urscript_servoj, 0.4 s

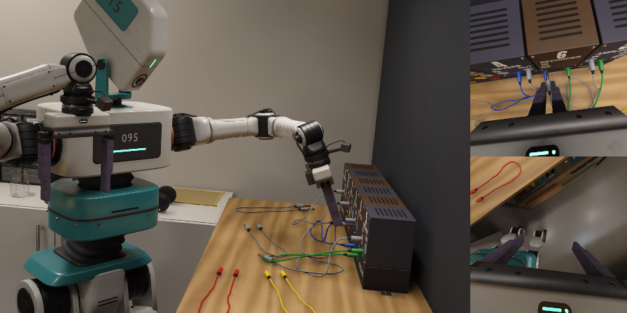R joints 114 57 -71 129 -54 110 -100, 279 -220 244, 0 0 -100, 0 -100 0, 128. L joints 111 81 -107 109 -106 85 -112, 465 483 108, 29 24 -93, 64 -77 0, 12. Torso joints 385. Base. Camera 1340 -817 552, -69 70 -18, 70 71 6
servoj([1.9814, 0.9984, -1.2455, 2.2459, -0.9453, 1.9194, -1.7422]) # right
rq_move(0) # right
servoj([1.9427, 1.4086, -1.8591, 1.9031, -1.8478, 1.4796, -1.9560]) # left
rq_move(230) # left
set_torso([0.385])
set_base([0.000, 0.000, 0.0000])

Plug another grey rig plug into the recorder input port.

servoj([1.9274, 1.3915, -1.8594, 1.8504, -1.8650, 1.4470, -1.9839]) # left
rq_move(255) # left
